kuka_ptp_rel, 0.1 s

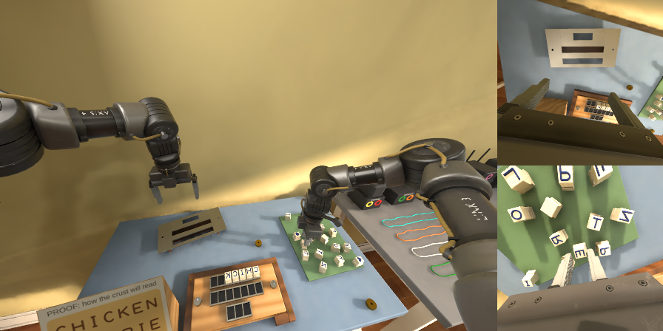R joints 99 40 -124 106 -61 -1 79, 488 -317 60, 0 0 -100, -97 26 0, 28. L joints 115 10 -117 77 -75 29 155, 597 139 264, 0 0 -100, 0 -100 0, 110. Torso joints 804. Base. Camera 138 -17 661, 83 -16 -54, -19 -98 0

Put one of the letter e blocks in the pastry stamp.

R: PTP_REL {A1 -0.89, A2 -0.17, A3 -0.07, A4 -0.58, A5 0.50, A6 -0.52, A7 -0.35}
